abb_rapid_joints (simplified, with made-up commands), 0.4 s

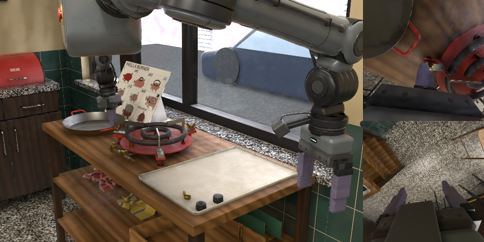R joints -30 91 13 108 -73 -5 108, 336 -519 1117, 0 0 -100, 0 -100 0, 94. L joints 47 99 -124 95 -8 7 -44, 104 611 938, 11 -10 -99, 77 -62 14, 0. Torso joints 648. Base. Camera -124 -1126 1484, 28 91 -30, 95 -30 -1
T_ROB_R: MoveAbsJ [-30.4,90.9,13.3,108.3,-73.5,-4.5,108.0], v10, fine, tool0;
T_ROB_R: g_MoveTo 94.0;
T_ROB_L: MoveAbsJ [47.3,98.8,-123.6,94.8,-8.2,7.3,-44.0], v10, fine, tool0;
T_ROB_L: g_MoveTo 0.0;
Set_torso [648.4];
Set_base [0.0,0.0,0.0];

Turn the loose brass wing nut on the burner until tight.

T_ROB_R: MoveAbsJ [-30.5,91.2,13.3,108.2,-73.3,-4.4,108.0], v10, fine, tool0;
T_ROB_L: MoveAbsJ [48.2,96.4,-120.8,93.4,-11.6,6.8,-42.4], v80, fine, tool0;
